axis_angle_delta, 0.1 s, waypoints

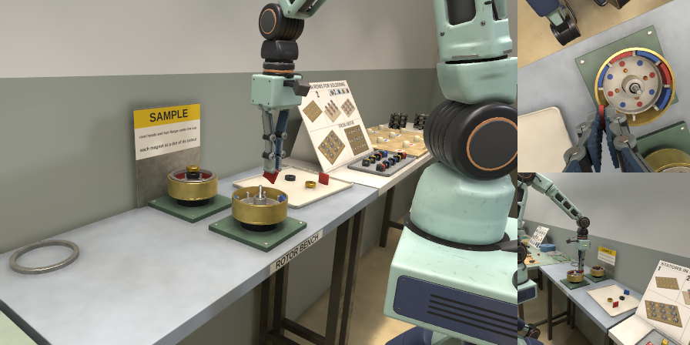R 387 -101 133, 0 0 -100, 30 95 0, 6. Base. Camera 61 640 358, 42 -86 -29, -89 -45 4

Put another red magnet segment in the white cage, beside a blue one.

position: 0.0 0.0 1.5; rotation: 0.31 0.18 0.94 0.3; gripper: 0.0
base: 0.0 0.0 0.0
